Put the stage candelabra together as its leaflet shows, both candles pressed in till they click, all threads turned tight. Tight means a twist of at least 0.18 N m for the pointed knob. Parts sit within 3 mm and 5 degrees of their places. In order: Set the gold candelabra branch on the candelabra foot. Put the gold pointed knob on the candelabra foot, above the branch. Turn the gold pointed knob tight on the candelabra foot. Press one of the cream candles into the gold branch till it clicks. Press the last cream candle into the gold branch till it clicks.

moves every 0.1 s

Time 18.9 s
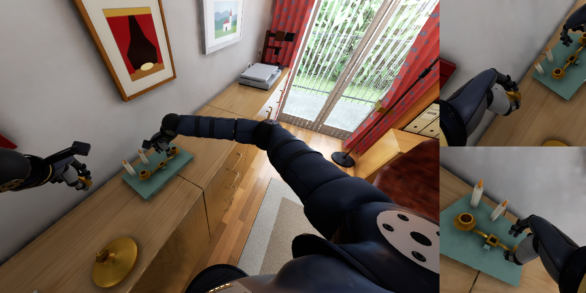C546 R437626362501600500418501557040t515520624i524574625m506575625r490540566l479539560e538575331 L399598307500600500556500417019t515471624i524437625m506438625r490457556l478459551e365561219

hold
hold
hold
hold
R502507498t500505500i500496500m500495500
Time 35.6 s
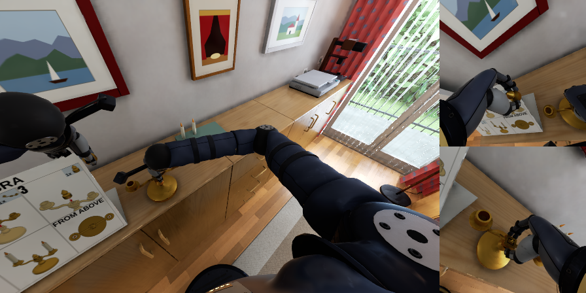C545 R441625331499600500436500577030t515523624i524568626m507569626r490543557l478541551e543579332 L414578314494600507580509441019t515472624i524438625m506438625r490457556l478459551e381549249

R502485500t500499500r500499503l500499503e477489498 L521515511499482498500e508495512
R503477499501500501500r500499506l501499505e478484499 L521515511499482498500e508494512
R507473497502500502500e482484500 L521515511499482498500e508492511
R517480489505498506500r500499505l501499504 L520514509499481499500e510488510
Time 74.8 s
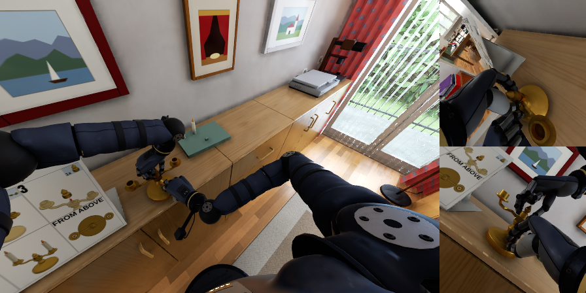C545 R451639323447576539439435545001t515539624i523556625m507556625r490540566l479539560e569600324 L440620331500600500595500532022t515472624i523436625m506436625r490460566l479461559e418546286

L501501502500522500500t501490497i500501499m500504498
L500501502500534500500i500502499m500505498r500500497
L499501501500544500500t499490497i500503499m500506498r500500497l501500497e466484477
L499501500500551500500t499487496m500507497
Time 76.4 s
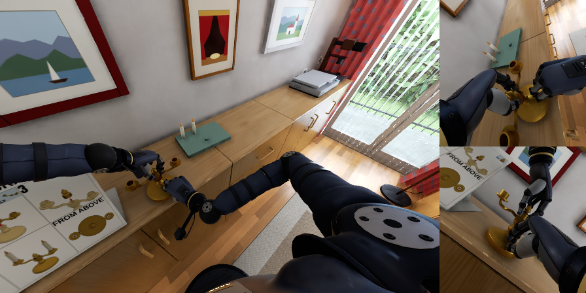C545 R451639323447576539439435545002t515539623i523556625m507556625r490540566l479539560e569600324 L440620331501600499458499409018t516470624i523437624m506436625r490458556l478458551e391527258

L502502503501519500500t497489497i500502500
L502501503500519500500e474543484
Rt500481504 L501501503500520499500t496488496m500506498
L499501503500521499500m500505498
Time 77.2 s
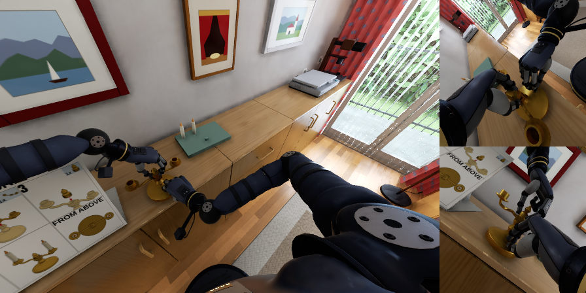C545 R451639323448576539439435545001t515539624i523556625m507556625r490540566l479539560e569600324 L440620331499600500408499462019t516470624i523436624m506435625r490457556l478458551e385549258

Rt500482504 L501501504500551500500t496486496i500504499m500508497e518526526
L501501504500554500500i499505499m500509497e527521532
Rt501482504 L502500503499555499500t496485496i499506499m500511497e534515536
L502501503499555500500t496486495
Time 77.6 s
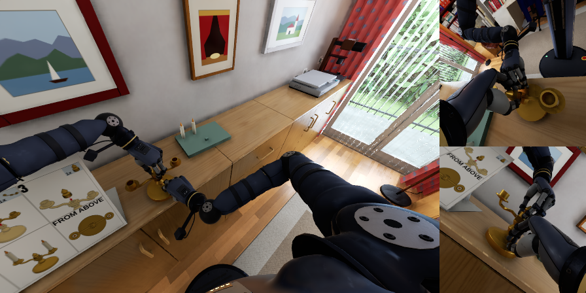C545 R451639323448576539439435545001t515539624i523556625m507556625r490540566l479539560e569600324 L439620331500600501407499538018t515469624i523436624m507435625r490457556l478458551e396556272

L502501503499555500500
L502501502499555500500t496489496i499504499m499508497e540503529
L503501502499555501500t496491497i499503499
L503500502500556501500t497492497i500502499m499507497
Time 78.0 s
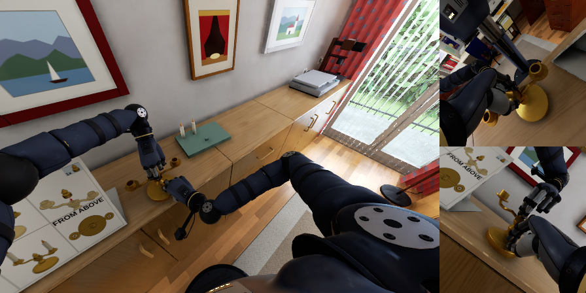C545 R451639323448576539439435545001t515539624i523556625m507556625r490540566l479539560e569600324 L439620331501600501464499593018t514469624i523437625m506435626r490457556l478458551e413556284

L503501502499556501500t497492498e520496509
L503501501499543501500i500502500
L503500501499521501500t498490497m500508497
Lt498489497
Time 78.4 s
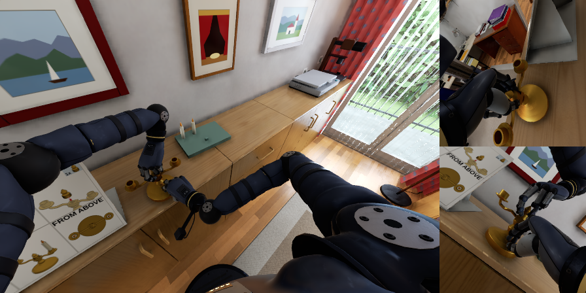C545 R451639323447576539439435545001t515539624i523556625m507556625r490540566l479539560e569600324 L439620331500600501522499597019t514470624i524437625m506435625r490457556l478458551e421554287

Lt498490497
Rt500481503 Lt498491497
L502501500500499500500t499496499i500501500m500504499
L502501500500497500500t499500500i500501500m500501500
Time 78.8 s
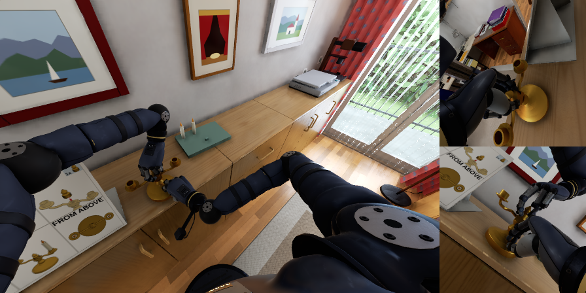C545 R451639323448576539439435545001t515539624i523556625m507556625r490540566l479539560e569599324 L439620331500600501522499598020t514470624i524437625m507435625r490457556l478458551e421554287

L502501501500484500500t500501500i500498500m500498500
Rt500481503 L502501501500464499500t500502500i500497500m500497500e483507492
L501502500500450499500t500504500i500496500m500497500
L500502500500446500500i500497500m500497500
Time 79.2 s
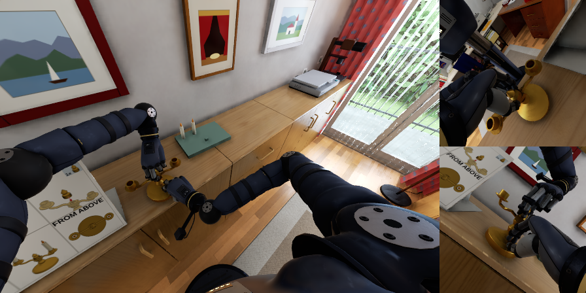C545 R451639323447576539439435545001t515539624i523556625m507556625r490540566l479539560e568600324 L440620331500600501467499595027t514473624i524433625m507431626r490457556l478458551e416556285

L500502500500445500500e460509476
Rt499481503 L500501500500445499500t501502500r500501504l500501504e456504471
L499501500500445499500i500499500r500501503l500501503
L500501500500445499500r500502506l501502505e455500461
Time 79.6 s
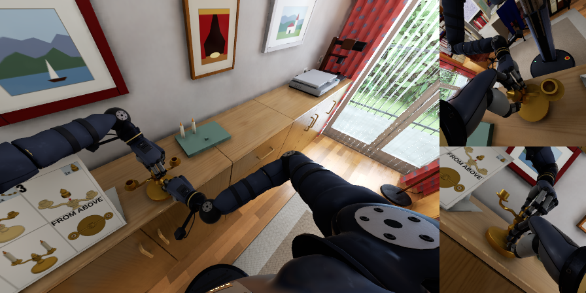C545 R451639323447576539439435545001t515539624i523556625m507556625r490540566l479539560e569599324 L440619331500600500409500541030t515476624i524431625m507430626r490458559l478459554e400556275

L500501500501445500500t500501500r500501504l500500503
L500502500501445500500i499499500l500500503
L501502500500448499500r500500502l500500503e470493461
L501501501500453500500r500500502l500500502
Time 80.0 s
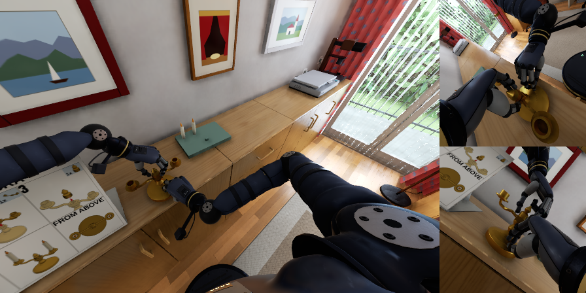C545 R451640323448576539439435545002t514539624i523556625m507556625r490540566l479539560e569600324 L440620331500600500406500465031t515476624i523430625m507430626r490459563l478460558e386552260

L502501501501458501500r500500502e488475478
L504501501501467500500r500500502l500501501
L504501501500475500500e498482491
L505502500499479500500e500484494
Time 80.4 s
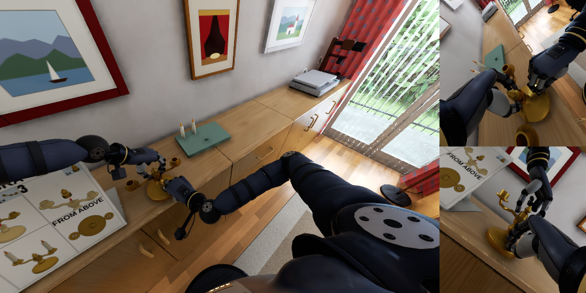C545 R451639323447576539439435545002t515539623i523556625m507556625r490540566l479539560e569600324 L440620332500600500432500427032t515476624i523430625m507430626r490459565l478461559e386537256

L505502500499480500500r500500501l501500501e503483497
L505502499499480499500e503485497
Rt500481504 L505503497499480500500e499494495
L504504497499480501500e491507492
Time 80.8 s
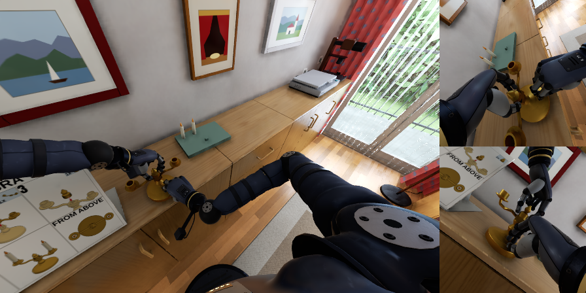C545 R451639323447576539439435545001t515539624i523556625m507556625r490540566l479539560e568600324 L440620331500600499455499411032t515476624i523430625m507430626r490459566l479461560e392526259

L502504499500478500500e483521489
L500503500500478500500e483522489
Rt500481503 L501503500500478500500
L502503500500476501500
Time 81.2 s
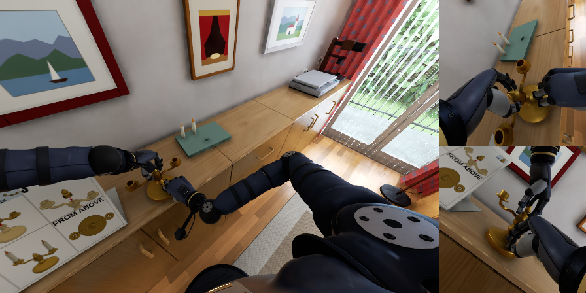C545 R451639323448576539439435545002t515539624i523556625m507556625r490540566l479539560e569600324 L440620332501600500487501401032t515476624i523430625m507430626r490459566l479461560e389533258

L502503501500464501500e499511504
L502502501499452500500
L501502501500446500500e516507521
L501502502500445501500
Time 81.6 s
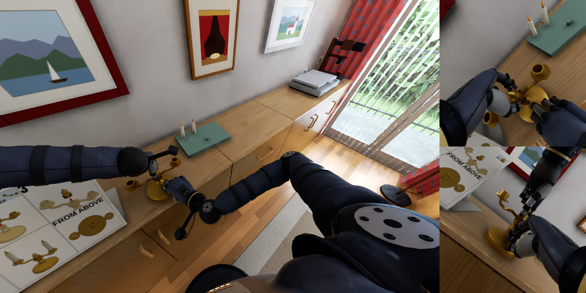C545 R451639323448576539439435545001t515539624i523556625m507556625r490540566l479539560e569600324 L439620331501600501554501416032t515476624i523430625m507430626r490459566l479461560e396536268

L501502502499445501500e523509524
L501502502499445500500
L501501502499445500500e518514517
L501502501499445500500
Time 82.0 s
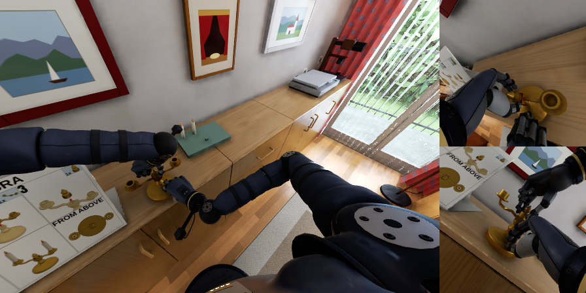C545 R451639323448576539439435545002t515539624i523556625m507556625r490540566l479539560e569600324 L439620331500600501598500481032t515476624i523430625m507430626r490459566l479461560e410541280

L501502501499445500500
L501502501500450500500e506519506
L501502501500470500500
hold
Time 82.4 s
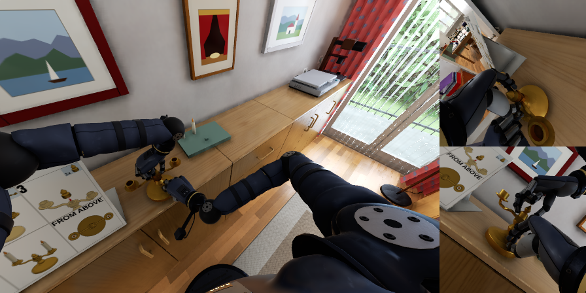C545 R451639323447576539439435545001t515539624i523556625m507556625r490540566l479539560e569600324 L439620331500600501593500537032t515476624i523430625m507430626r490459566l479461560e418547285

hold
hold
Lt500496500i500504500m500506499
hold
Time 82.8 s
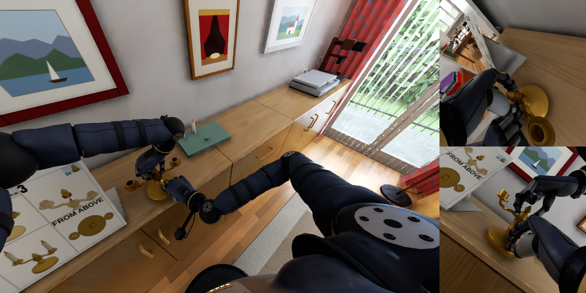C545 R451639323448576539439435545001t515539624i523556625m507556625r490540566l479539560e569599324 L440620331500600501593500537027t515475624i523432625m507433625r490459566l479461560e418547286

L501501502500501500500t500496500i500504500m500505500
L501501501500503500500t500501500i500504500m500504500
L501502501500507500500i500504500
L500502501500513500500t500499500i501500500m500501500
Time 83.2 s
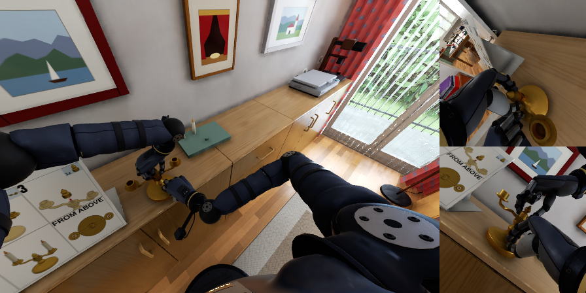C545 R451639323448576539439435545002t515539624i523556625m507556625r490540566l479539560e569600324 L440620331500600501596500530023t515475624i523437625m507437625r490459566l479461560e418546285

Rt499481503 L500502501500524500500t501489498i500503499m499504498r500500498l500500498e478490487
L501502502500534500500t502483496i499505498m499507497r500500497
L501501501500539500500t501485496l501500497
Rt499481504 L500501501500539500500t501484495i499506498m500508497r500500497
